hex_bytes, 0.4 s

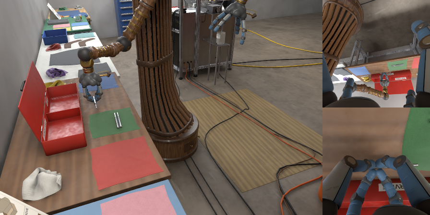R -436 689 1297, 0 100 0, -47 0 -88, 10, tips 0 -15 176, 15 -4 176, -3 15 176, -15 3 176. L 373 358 1443, -34 94 -1, 69 25 -68, 195, tips 0 110 179, 146 0 157, 0 -110 179, -146 0 157. Base. Camera 1599, -2 51 86, 100 3 0

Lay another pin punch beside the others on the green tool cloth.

A948E87DF800800800FFF800800800800800800800800800800800800800800800800800800000800800800800800800800800800800800800800800800
